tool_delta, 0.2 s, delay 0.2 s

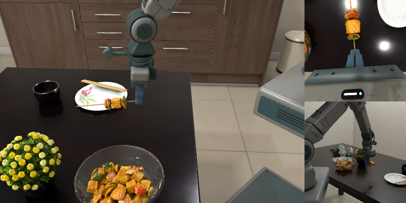R -43 465 690, -6 100 1, -2 -1 100, 2. Camera 580, -1 57 82, 100 1 0

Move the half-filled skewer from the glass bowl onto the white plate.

R542584526497505534498
